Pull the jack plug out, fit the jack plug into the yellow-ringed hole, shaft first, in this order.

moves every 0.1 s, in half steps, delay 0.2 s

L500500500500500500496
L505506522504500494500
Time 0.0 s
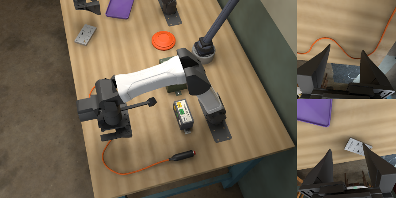C561 R439738493501600498525498403075 L476740352499600502526502403075

L513518555509498485493
L520526593515498477500
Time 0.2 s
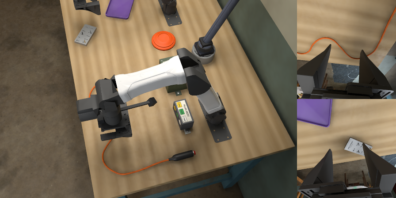C561 R439738493501600498525498403075 L476740352499600502526502403071

L522530631516498473493
L530534656518498467500
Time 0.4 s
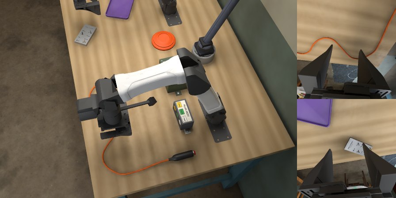C561 R439738493501600498525498403075 L476740354500600503526503403064

L538532664518494465493
L548528663516492465500
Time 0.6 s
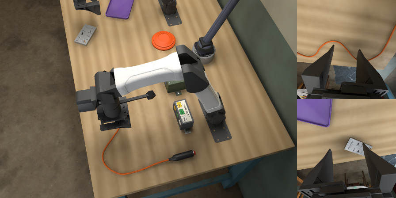C561 R439738493501600498525498403075 L476741363503600505524504403057

L558524659512490463495
L568520652508488461500
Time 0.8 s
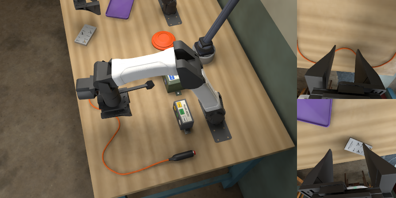C561 R439738493501600498525498403075 L477743374509599508522506403050

L575520648506488462500
L583518641502488460500
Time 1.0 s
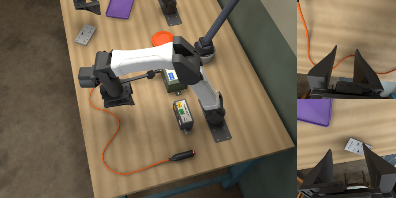C561 R439738493501600498525498403075 L480743385514599510521507403045

L591516635498488460500
L590512623496488460500
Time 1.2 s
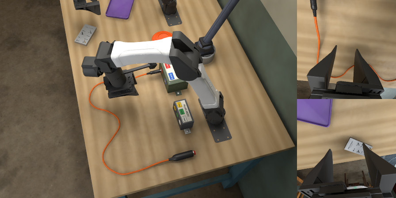C561 R439738493501600498525498403075 L484744396519598511522506403045

L587512607494488462500
L579510585492488464500
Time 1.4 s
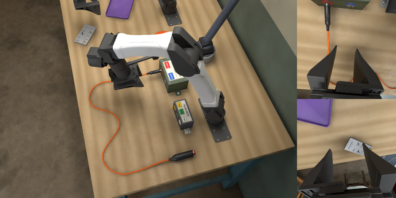C561 R439738493501600498525498403075 L489745406525596510522505402045

L570508564492488468500
L555508543
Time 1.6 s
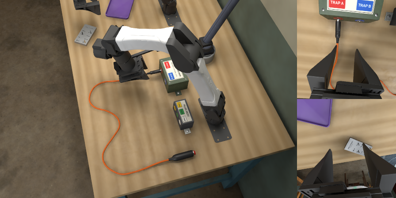C561 R439738493501600498525498403075 L495745414531595510522503402045

L542508523493490478500
L529508512
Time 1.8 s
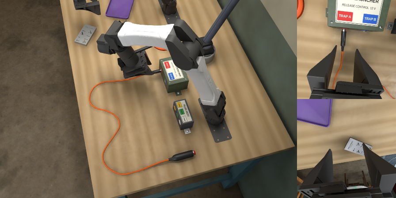C561 R439738493501600498525498403075 L498745418534593509523501403045

hold
L520508505495494486497
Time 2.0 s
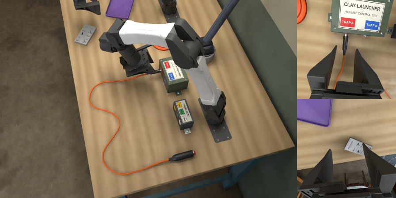C561 R439738493501600498525498403075 L500745420536593509524500403045

L514510507500494492500
L507512514504494502495
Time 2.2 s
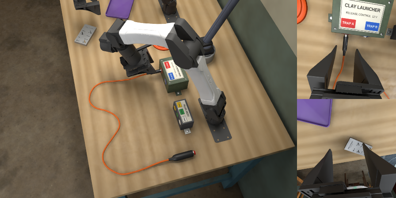C561 R439738493501600498525498403075 L500745420537593508525499403045

L507526518506492506500
L507542522509490509500
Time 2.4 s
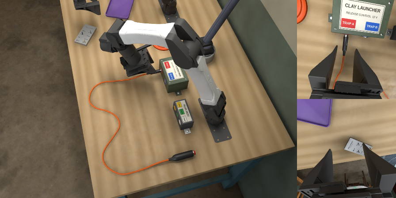C561 R439738493501600498525498403075 L500746420537593508526499403038

L506548526509488511500
L506544528509488511500
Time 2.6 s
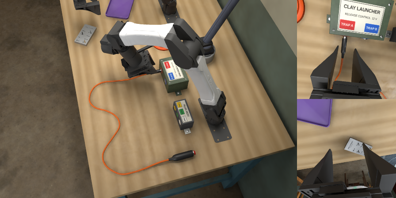C561 R439738493501600498525498403075 L502748420538592508527497404037

L500534528511488511500
L498524526511488511463
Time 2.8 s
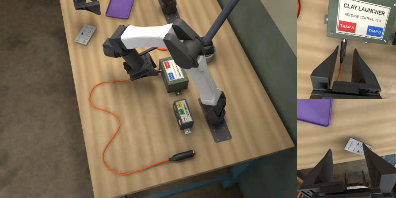C561 R439738493501600498525498403075 L504753420538592508528497404037

L495512522
hold
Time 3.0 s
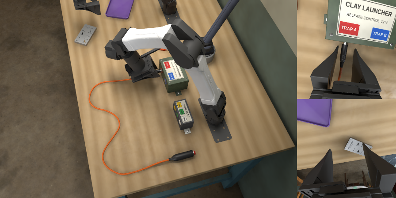C561 R439738493501600498525498403075 L504756421538592509530497405037

hold
hold
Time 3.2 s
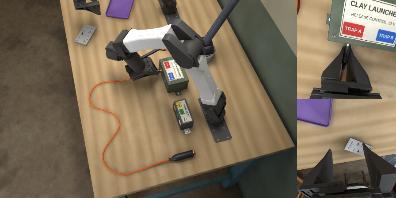C561 R439738493501600498525498403075 L504757422536592512532500405013

hold
L465502492497496518500
L434506472490494529500
L407508454482494539500
L386510441477494546500
L374510432475496546500
L363510424473498544500
L353510419
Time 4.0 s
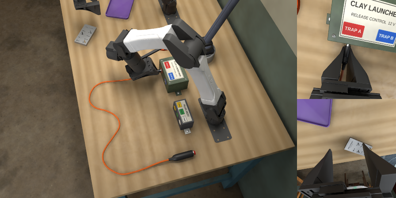C561 R439738493501600498525498403075 L503758421535593512533500406013

L353508419478500539500
L379502429488502531500
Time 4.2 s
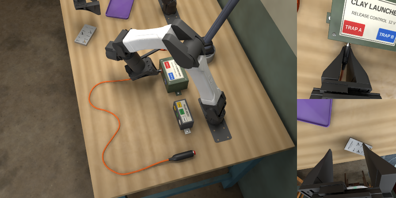C561 R439738493501600498525498403075 L502758421535593510533498406013

L418498443495504516500
L453498457498504506500
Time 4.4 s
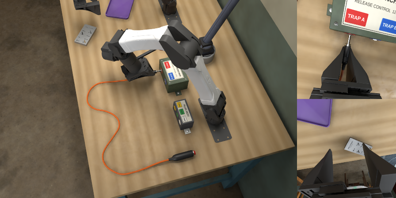C561 R439738493501600498525498403075 L498758419535593509534497406013

hold
hold
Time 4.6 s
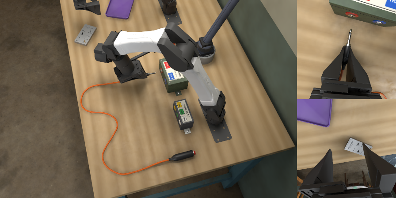C561 R439738493501600498525498403075 L488756414526596509536499407013

hold
L506504498
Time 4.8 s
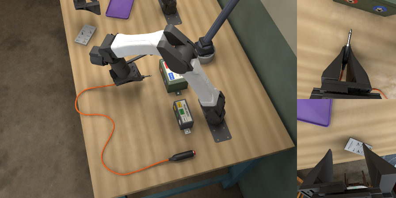C561 R439738493501600498525498403075 L487756413526596509535499406013

L506502494
L500498468500504502500
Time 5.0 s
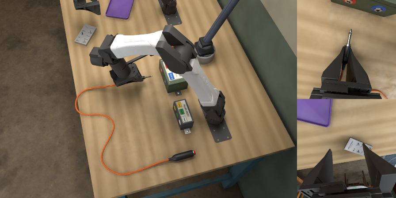C561 R439738493501600498525498403075 L487757413527596509534499406013

L500492438500502508500
L510492399500504506500
L524492364500504504500
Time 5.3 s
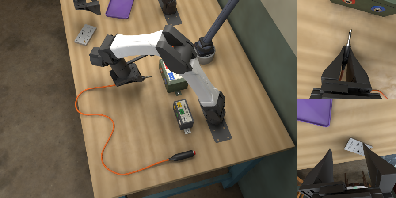C561 R439738493501600498525498403075 L487757412527596509534499406013

L533488350502506506500
L547490351504510504500
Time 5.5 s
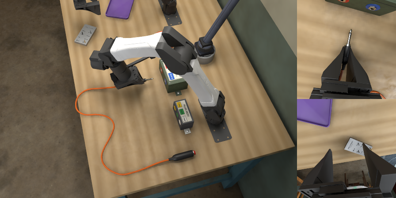C561 R439738493501600498525498403075 L489758408529595509535498406013

L558494364504512502500
L559498382504514502500
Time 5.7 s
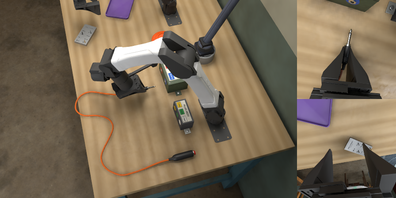C561 R439738493501600498525498403075 L491757397530595510537498407013

L552498405504516504500
L544498427502514504500
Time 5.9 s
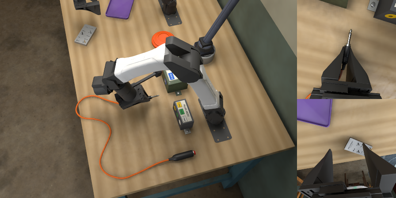C561 R439738493501600498525498403075 L495757387531594512538499407013

L531498458498512506500
L525500482492508506500
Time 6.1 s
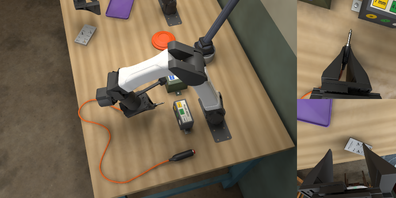C561 R439738493501600498525498403075 L500757379534593513537500407013

L520500495
L514500499490504507500
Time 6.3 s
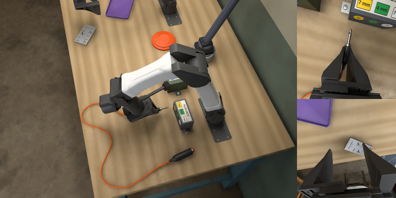C561 R439738493501600498525498403075 L503757376535593514535500406013

hold
L500500498
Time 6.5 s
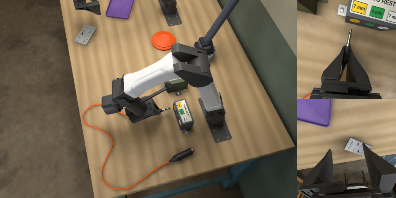C561 R439738493501600498525498403075 L505757375535593513534500406013

hold
hold
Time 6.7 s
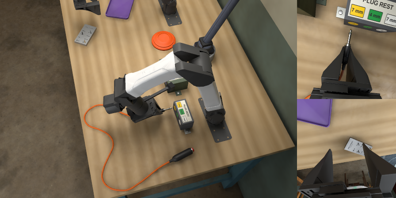C561 R439738493501600498525498403075 L506757376535593512533499406013

L506500496492502506500
L512500495492502504500
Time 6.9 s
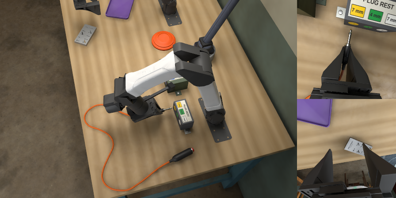C561 R439738493501600498525498403075 L506757376535593511533499406013

L516500497
L514498497
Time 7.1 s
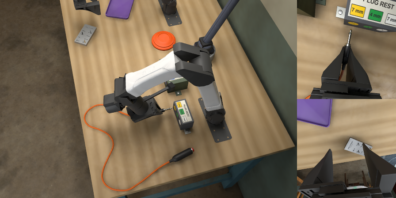C561 R439738493501600498525498403075 L506758376535593511533499406013

L512500499492500504500
L512500499
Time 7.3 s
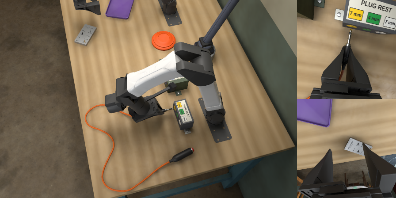C561 R439738493501600498525498403075 L508758376536593510532498405013

L518500503
L524500505492500506500
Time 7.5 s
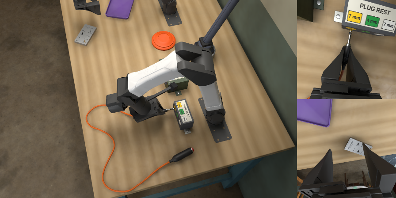C561 R439738493501600498525498403075 L509758376536593510532498405013

L534500506492500504500
L547502509494500498500
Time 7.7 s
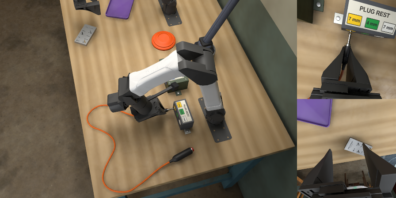C561 R439738493501600498525498403075 L510758376535593510532498405013

L549502509494500494500
L543500507496500496500
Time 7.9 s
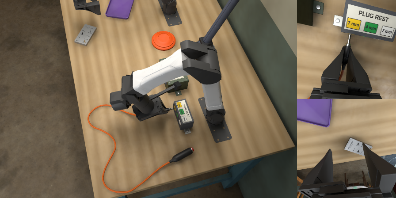C561 R439738493501600498525498403075 L512758377535593509532497405013

L532500504496500498500
hold
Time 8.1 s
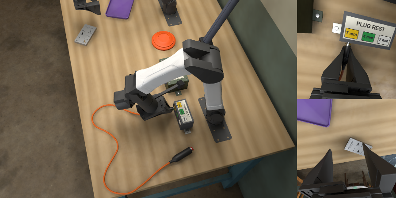C561 R439738493501600498525498403075 L516758377537592509532496405013

hold
hold
